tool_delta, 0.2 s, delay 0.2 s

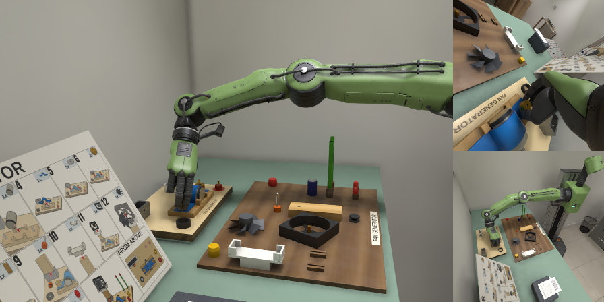R -116 371 917, -21 98 -1, 3 0 -100, 15, tips 15 31 123, 24 62 125, 7 59 125, -10 40 63. Base. Camera 428, -1 27 96, 100 3 0

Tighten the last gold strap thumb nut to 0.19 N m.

R501501499501501502486t507545473i495476489m498478487r500501495 B500500500
